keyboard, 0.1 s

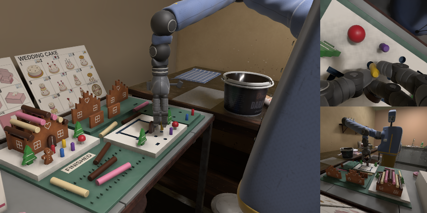R 16 426 960, 4 99 -10, 3 -10 -99, 0, tips 0 -12 176, 15 13 178, -15 5 176. Camera 503, 1 36 93, 100 -4 0

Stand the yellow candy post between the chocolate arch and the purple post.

-
